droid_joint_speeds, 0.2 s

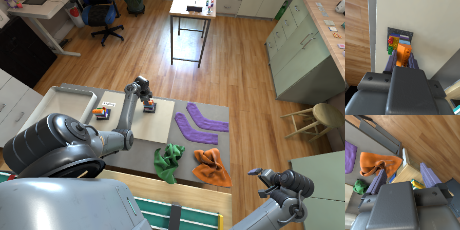R joints 20 -7 8 87 -31 -108 24, 530 -210 234, 0 0 -100, 0 -100 0, 94. L joints 8 9 52 79 -35 -92 -58, 355 570 125, 0 0 -100, -66 -75 0, 30. Torso joints 598. Base. Head 53 64. Camera 197 50 950, 26 35 -90, 80 -60 0

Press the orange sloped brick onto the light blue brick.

[0.00, 0.00, 0.00, 0.00, 0.00, 0.00, 0.00, 0.00, -0.02, 0.03, -0.01, -0.07, 0.00, 0.07, -0.01, 0.82, 0.000, 0.000, 0.000, 0.00, 0.00, 0.00]
